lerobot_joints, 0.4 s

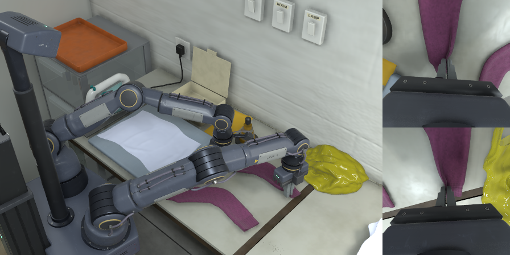R joints 25 52 19 46 -35 80 -94, 605 -432 774, 0 -1 -100, 100 -10 0, 3. L joints -38 75 12 39 -27 81 2, 519 -195 774, 0 0 -100, -75 -67 0, 3. Torso joints 346. Base. Camera -329 -1147 2008, 46 62 -64, 79 -62 -3
{"right_j1.pos": 25.4, "right_j2.pos": 51.9, "right_j3.pos": 18.6, "right_j4.pos": 46.1, "right_j5.pos": -35.0, "right_j6.pos": 79.9, "right_j7.pos": -93.6, "right_grip.pos": 3, "left_j1.pos": -37.7, "left_j2.pos": 75.4, "left_j3.pos": 12.3, "left_j4.pos": 39.2, "left_j5.pos": -27.2, "left_j6.pos": 81.2, "left_j7.pos": 1.9, "left_grip.pos": 2, "t1.pos": 346.1, "forward.pos": 0.0, "left.pos": 0.0, "turn_left.pos": 0.0}

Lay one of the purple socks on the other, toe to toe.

{"right_j1.pos": 25.9, "right_j2.pos": 46.3, "right_j3.pos": 20.2, "right_j4.pos": 50.3, "right_j5.pos": -34.5, "right_j6.pos": 81.9, "right_j7.pos": -99.2, "right_grip.pos": 0, "left_j1.pos": -38.9, "left_j2.pos": 70.2, "left_j3.pos": 13.3, "left_j4.pos": 43.0, "left_j5.pos": -26.9, "left_j6.pos": 83.4, "left_j7.pos": -0.4, "left_grip.pos": 0, "t1.pos": 346.1, "forward.pos": -0.2, "left.pos": 0.1, "turn_left.pos": 0.0}
